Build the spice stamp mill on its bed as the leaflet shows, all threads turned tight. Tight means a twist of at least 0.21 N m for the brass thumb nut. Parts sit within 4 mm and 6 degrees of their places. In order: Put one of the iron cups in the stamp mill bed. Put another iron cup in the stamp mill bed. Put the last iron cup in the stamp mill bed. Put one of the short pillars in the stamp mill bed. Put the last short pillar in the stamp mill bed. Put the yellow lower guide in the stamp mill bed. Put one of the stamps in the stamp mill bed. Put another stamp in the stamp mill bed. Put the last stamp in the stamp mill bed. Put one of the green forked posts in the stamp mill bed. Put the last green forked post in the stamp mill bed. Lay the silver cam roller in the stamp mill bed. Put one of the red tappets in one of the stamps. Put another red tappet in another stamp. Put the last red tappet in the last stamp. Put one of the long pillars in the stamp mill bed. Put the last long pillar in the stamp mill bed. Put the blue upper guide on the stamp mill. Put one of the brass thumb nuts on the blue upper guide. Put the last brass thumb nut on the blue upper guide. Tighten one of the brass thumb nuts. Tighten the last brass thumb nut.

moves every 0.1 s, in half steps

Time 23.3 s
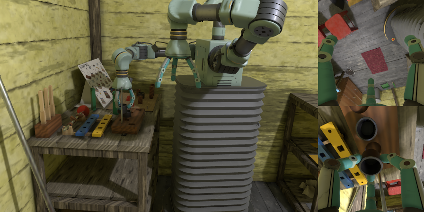C517 R457599562500600500564500423043t500470646i525515646m474515646e473537630 L517548481500600500491500600142t500582647i571459647m429459647e579492449

R513548502e504544497
Re502520498
Ri485490494
hold
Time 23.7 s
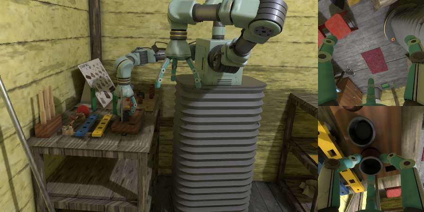C517 R458606562500600501566500424043t500470646i526515646m474515646e474543631 L517549481500600500491500600142t500582647i571459647m429459647e579492449

R502494502
hold
R503496504
R503498506500500502500
R503502506
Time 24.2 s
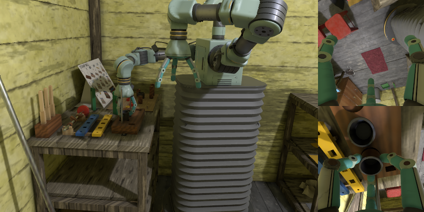C517 R458606562500600501565501424043t500470646i526515646m475515646e474543631 L517548481500600500491500600142t500582647i571459647m429459647e579492449

R503506506
R503508504
R503510504
R502510502
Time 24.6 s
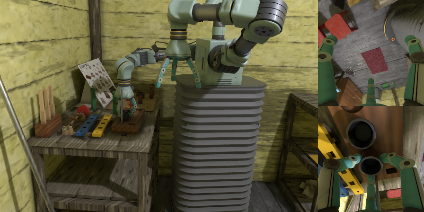C517 R458608563500600501565501424043t500470646i526515646m475515646e474544631 L517548481500600500491500600142t500582647i571459647m429459647e579492449

R502510502
R502506502
hold
hold
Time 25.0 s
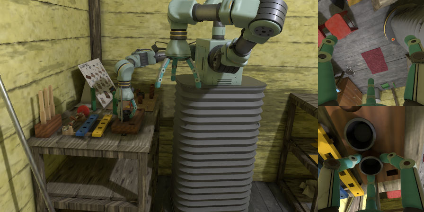C517 R458610563500600501565501424043t500470646i526515646m475515646e474545631 L517548481500600500491500600142t500582647i571459647m429459647e579492449

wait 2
R500496502
R500498502t500506498i492495497m508495497
R502496502t500499500i499500500m501500500
Rt500499500i501501500m499501500
Rt500498500i502501500m498501500
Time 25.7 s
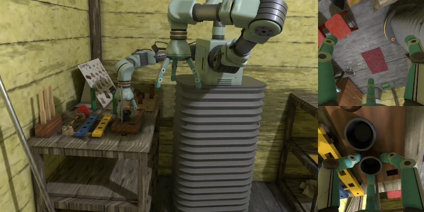C517 R458610563500600501565501424047t500468646i527515647m473515647e474545631 L517548481500600500491500600142t500582647i571459647m429459647e579492449

R500476502t500497500i503502500m497502500
R496442503t500497500i503502500
R488402502t500496500i505503500m495503500
R478370504t500496500
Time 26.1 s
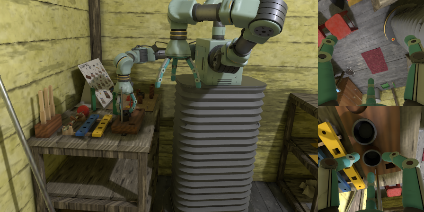C517 R457599563499600501565501424056t500463646i531518647m469518647e473540631 L517548481500600500491500600142t500582647i571459647m429459647e579492449

R466352504i503502500
R458346505m498501500
R453348512
R453350523
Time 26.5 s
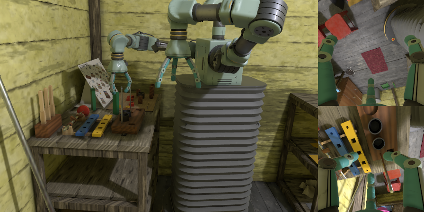C517 R449573564500600501565501424061t500461646i533519647m467519647e474521630 L517549481500600500491500600142t500582647i571459647m429459647e579492449

R460364548500496500500
R474390580500488500500
R490430614500480500500
R508472639500472500500
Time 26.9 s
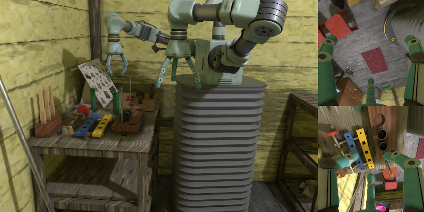C517 R445556577500600500571501430061t500461646i533519647m466519647e477507637 L517549481500600500491500600142t500582647i571459647m429459647e579492449

R521506653500468500500
R532526655500464500500
R535536652500464500500
R537540650500464498500
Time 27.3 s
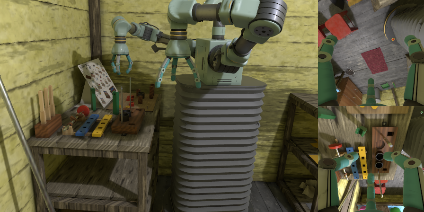C517 R449560604499600500584501446061t500461646i533519647m466519647e480508664 L517548481500600500491500600142t500582647i571459647m429459647e579492449

R535540650502466498500
R535540652502466498500
R535540652500464500500
R535540652500464500500
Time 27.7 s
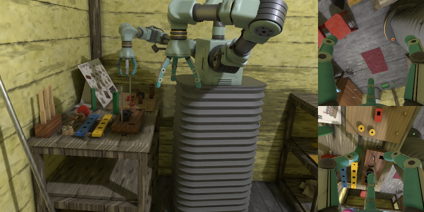C517 R455568630500600500594500466061t500461646i533519647m466519647e490513688 L517548481500600500491500600142t500582647i571459647m429459647e579493449

R535540652500464500500
R535540652502466500500
R535540650502466500500
R535540650500466500500
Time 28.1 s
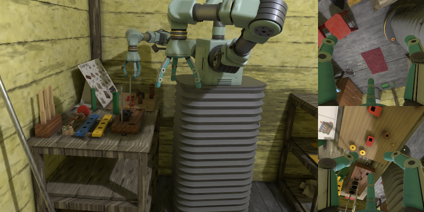C517 R461575657500600500599500486061t500461646i533519647m466519647e506518707 L517548481500600500491500600142t500582647i571459647m429459647e579493449

R535540650500464500500
R535542650500464500500
R534548646502464500500
R533558640502464500500
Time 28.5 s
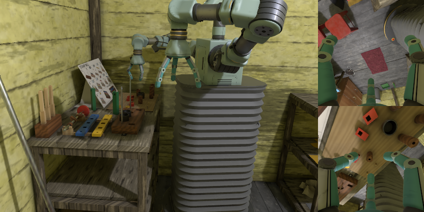C517 R466583683500600499600500507061t500461646i533519647m466519647e524524720 L517548481500600500491500600142t500582647i571459647m429459647e579492449

R531578627502470500500
R527600605502478500500
R519606574500486500500
R511596541
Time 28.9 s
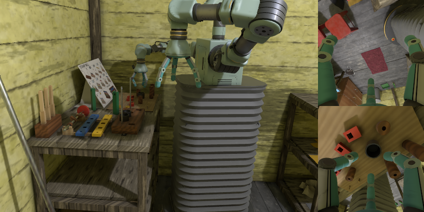C517 R470601701500600500598500521061t500461646i533519647m466519647e535531725 L517548482500600500491500600142t500582647i571459647m429459647e579492449

R505566515
R503534504
R502510500
hold
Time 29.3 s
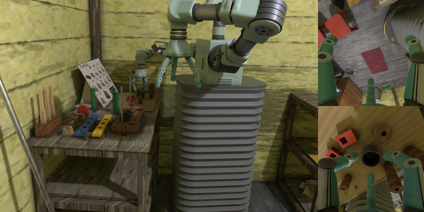C517 R471607702500600500598500521061t500461646i533519647m466519647e535533725 L517548481500600500491500600142t500582647i571459647m429459647e579492449

hold
R502516500
R504534499502502500500
R504540499
R502530500t500504500i496498500m504498500
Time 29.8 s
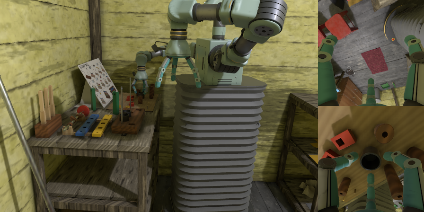C517 R471612702500600500598500520061t500461646i533519647m466519647e534534725 L517548481500600500491500600142t500582647i571459647m429459647e579492449

R502518500t500505500
R502508500i496498500m504498500
Rt500505500i496497500m504498500
Rt500504500i496497500m504498500
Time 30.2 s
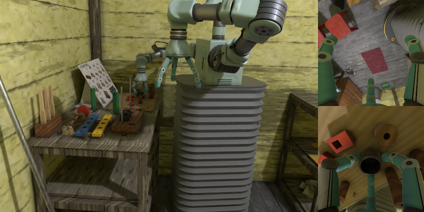C517 R471615702500600500598500520051t500467646i529517647m471517647e534535725 L517548481500600500491500600142t500582647i571459647m429459647e579492449

Rt500505500i496498500m504498500
R502498500t500499500i499499500m504498500
Rt500501500i498499500m501499500
Rt500506498i492495497m507496497
Rt500512496i486492494m513492494
Rt500515495i483490493m516491493
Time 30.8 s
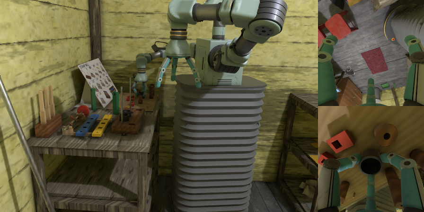C517 R471615702500600500598500520044t500469646i526515646m475515646e534535725 L517548481500600500491500600142t500582647i571459647m429459647e579492449

hold
Rt500513496m515491494
hold
R502492498
R503464491
R504432477
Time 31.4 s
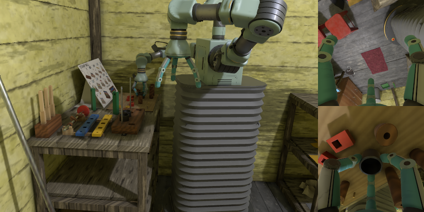C517 R471614702500600500598499520043t500470646i526515646m475515646e534535725 L517548482500600500491500600142t500582647i571459647m429459647e579492449

R508408444
R516402406
R521410376
R522424362500500500500e447466477
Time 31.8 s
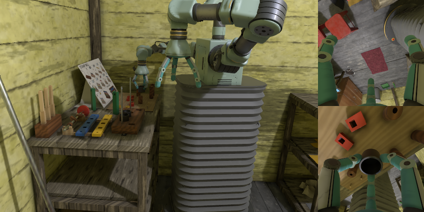C517 R473598688500600501598500520043t500470646i526515646m475515646e533531724 L517548482500600500491500600142t500582647i571459647m429459647e579492449

R523438356e432468469
R525444353e420464459
R524446351e410468451
R524450351e402464438
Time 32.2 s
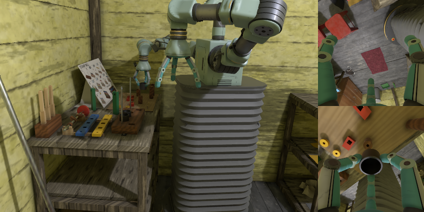C517 R477589663500600501598500520043t500470646i526515646m475515646e520525718 L517548481500600500491500600142t500582647i571459647m429459647e579492449

R524450351e398464427
R525450353e398462417
R525448353
R525448353
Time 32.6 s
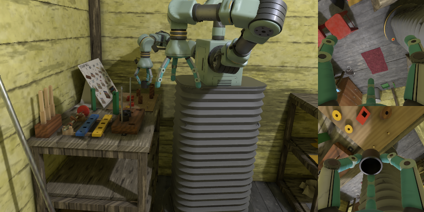C517 R481580637500600501598500520043t500470646i526515646m475515646e502519703 L517548481500600500491500600142t500582647i571459647m429459647e579493449

R525448353498502500500
R521452354
R513464354
R499482358
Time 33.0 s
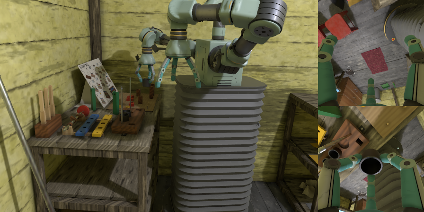C517 R484572611500600501598500519043t500470646i526515646m475515646e486513681 L517548481500600500491500600142t500582647i571459647m429459647e579493449

R474514379
R449546409
R426580450
R414604483498500500500
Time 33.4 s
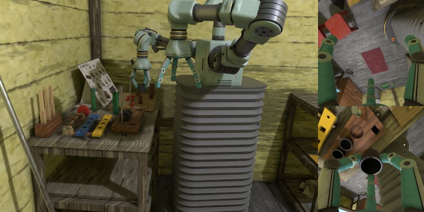C517 R477579592500600501598500519043t500470646i526515646m475515646e478517663 L517549481500600500491500600142t500582647i571459647m429459647e579493449

R409616504
R417618511
R441602510
R465580508
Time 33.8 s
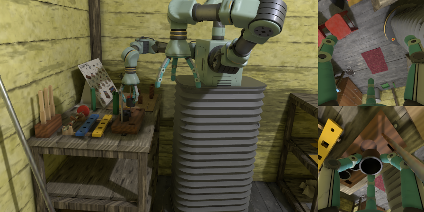C517 R462599593501600500598499519043t500470646i526515646m475515646e476530661 L517548481500600500491500600142t500582647i571459647m429459647e579493449

R487546504
R496520503
hold
hold
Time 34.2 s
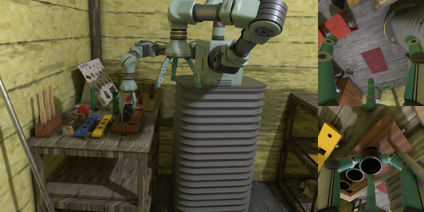C517 R460606593500600500598500519043t500470646i526515646m475515646e476534660 L517548481500600500491500600142t500582647i571459647m429459647e580493449

hold
Rm514490494
hold
R503494504
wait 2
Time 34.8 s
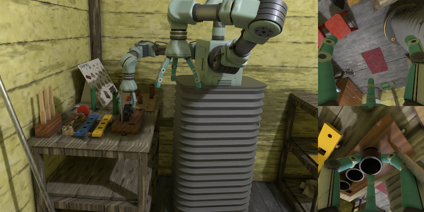C517 R460606593500600500598500519043t500470646i526515646m474514646e476534661 L517548481500600500491500600142t500582647i571459647m429459647e579493449

R503496504
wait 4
R501496504500500502500
R501500506t500513495i485489493
R503504506
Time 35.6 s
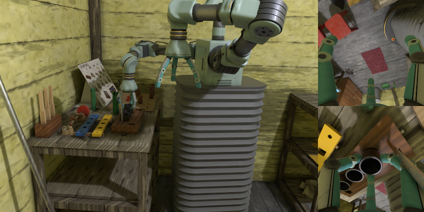C517 R460606594499600500598501519043t500470646i526514646m474514646e476534661 L517548481500600500491500600142t500582647i571459647m429459647e579493449

R503508504
R502510502
R502510502
R502510502
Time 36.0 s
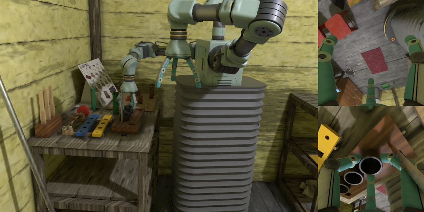C517 R460608594499600500598501519043t500470646i526514646m475514646e476535661 L517548481500600500491500600142t500582647i571459647m429459647e579493449

R502510502
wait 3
Rt500510497i488493496m511493496
Rt500504499i496497499m504498499
Rt500499500i501500500m499500500
R502490502t500498500i502501500m498501500
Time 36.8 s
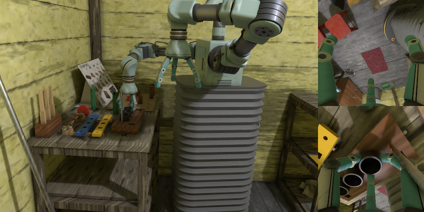C517 R460610594499600500598501519046t500468647i527515647m474515646e476536661 L517548481500600500491500600142t500582647i571459647m429459647e579493449

R502460502500506500500t500497500i502502500m497501500
R502422502500512500500t500502499i497499499m502499499
R500380502500522500500t500508498i490495497m509495497
R502354502500528500500t500513496i484491494m516491494
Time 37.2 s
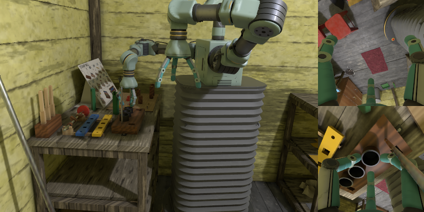C517 R460599594499600500599501513042t500470646i525514646m475514645e476530661 L517548481500600500491500600142t500582647i571459647m429459647e579493449

R503340504500532500500t500501501i500500501m500501501
R503338508500532500500t500500501i501501502m499501502
R502344524500532500500t500495503i508505504m492505504
R502356546500532500500t500498501
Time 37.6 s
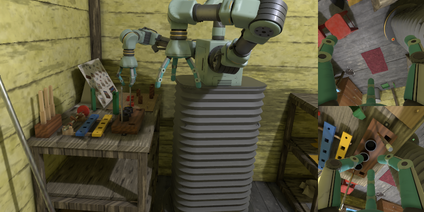C517 R460572595499600500600501494036t500473646i522513646m478513646e479513663 L517549481500600500491500600142t500582647i571459647m429459647e579493449

R504392582500532500500
R506434615500532500500
R508484639500532498500
R509520651500532498500
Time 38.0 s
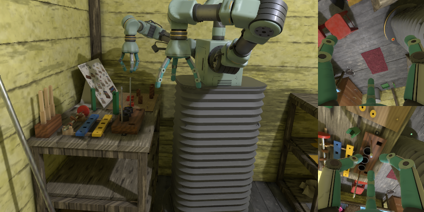C517 R461557612499600500597501475042t500471647i525515647m475515647e487505677 L517548481500600500491500600142t500582647i571459647m429459647e579493449

R507544655500534498500
R507554653500534500500
R509556651500534500500
R509556651500534500500
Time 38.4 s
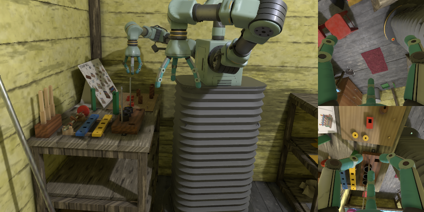C517 R462566638500600500589500455042t500471647i525515647m475515647e499513698 L517548481500600500491500600142t500582647i571459647m429459647e579493449

R509556651500532500500
R507556653502532500500
R507556651502534500500
R507554651502534500500
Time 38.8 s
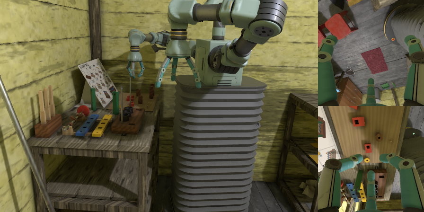C517 R463576665500600500579500438042t500471647i525515647m475515647e514521713 L517548481500600500491500600142t500582647i571459647m429459647e579493449

R509556651500534500500
R509554651500534500500
R509554651502534502500
R508556649502534500500
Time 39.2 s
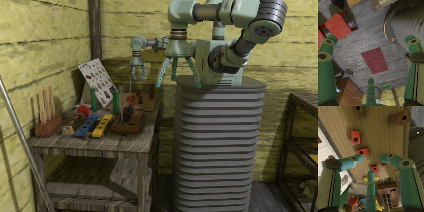C517 R464586691500600499564499423042t500471647i525515647m475515647e527528722 L517548481500600500491500600142t500582647i571459647m429459647e579493449

R507564643502532500500
R507570631500530500500e530520511
R507572594502524502500e515514505
R504566554502518502500
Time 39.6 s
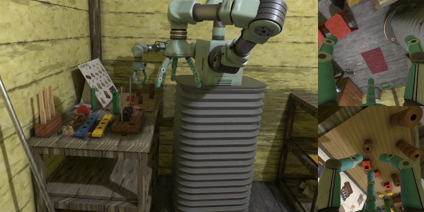C517 R465599714501600499549499413042t500471647i525515647m475515647e534532724 L517548482500600500491500600142t500582647i571459647m429459647e579493449

R502544520
R501520506
R502502500
hold
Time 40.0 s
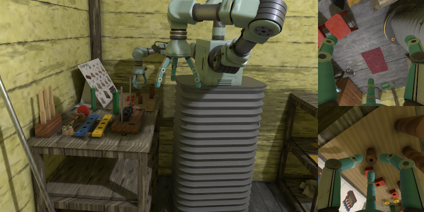C517 R464605717500600500545500411042t500471647i525515647m475515647e533533724 L517548481500600500491500600142t500582647i571459647m429459647e579493449

hold
hold
hold
R501496496
hold
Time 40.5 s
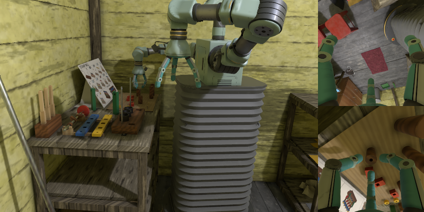C517 R465605717500600500545500411042t500471647i525515647m475515647e534533724 L517548482500600500491500600142t500582647i571459647m429459647e579493449

hold
hold
hold
R502516498
R502534498498500500500
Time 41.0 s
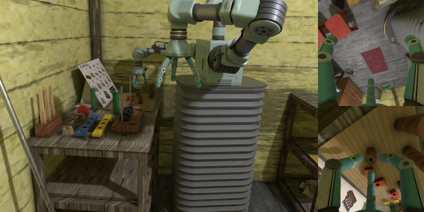C517 R464606717500600500545500411042t500471647i525515647m475515647e533533724 L517548481500600500491500600142t500582647i571459647m429459647e579493449

R502540500
R502532500t500504500i495497500m504498500
R502518500t500505500m505497500
R502508498t500505500i495497500m505497500
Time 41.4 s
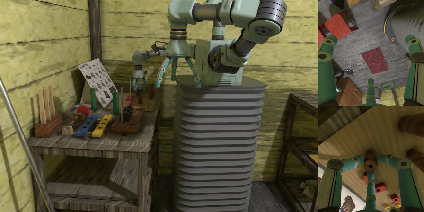C517 R464612717500600499545499411034t500475647i521512647m478513647e532535724 L517548482500600500491500600142t500582647i571459647m429459647e579493449

Rt500505500i495497500m505497500
Rt500505500i495497500m505497500
R502498500t500505500i494497500m505497500
Rt500501500i497498499m502499499
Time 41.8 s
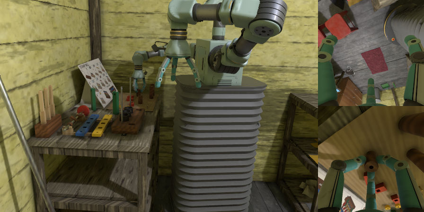C517 R464612717500600499545499411026t500479647i518511648m482511648e532535724 L517548481500600500491500600142t500582647i571459647m429459647e579493449

Rt500504498i494496496m506497497
Rt500507496i490494494m510494494
Rt500509496i488493494m512493494
hold
